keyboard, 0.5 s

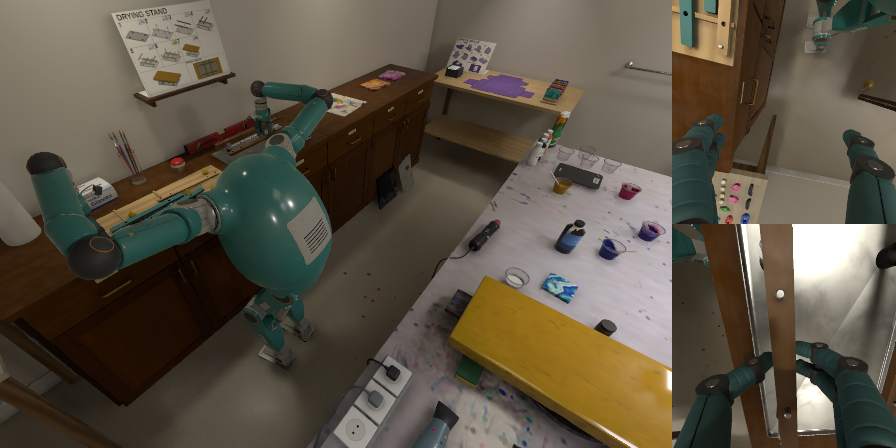R -350 763 1493, -1 100 1, -77 -2 64, 18, tips 0 -18 144, 12 17 147, -12 17 146. L -707 664 681, -1 100 1, 88 1 -48, 126, tips 0 75 145, 12 -74 146, -12 -74 147. Base. Camera 1007, 0 67 74, 100 0 0

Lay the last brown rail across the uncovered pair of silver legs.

R> d29 f14 w17 j1 x15
